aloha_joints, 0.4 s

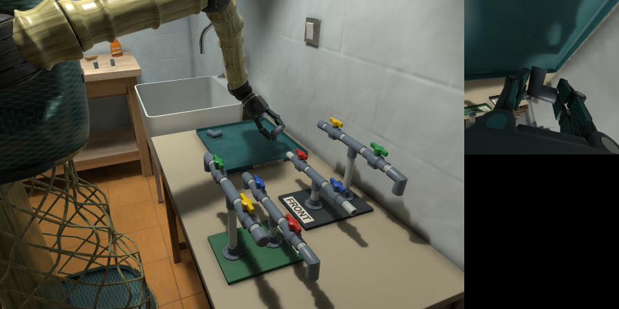R joints 104 -12 32 78 87 71 2, 843 36 101, 43 -60 -67, 88 10 47, 53. Torso joints 752. Base. Camera 278 -1031 653, 30 82 -48, 94 -35 -2
[1.823, -0.215, 0.556, 1.355, 1.526, 1.244, 0.043, 0.47, 0.752, 0.000, 0.000, 0.000]

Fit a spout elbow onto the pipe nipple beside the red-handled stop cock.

[1.816, -0.213, 0.535, 1.433, 1.378, 1.344, -0.264, 0.39, 0.753, 0.000, 0.000, 0.000]
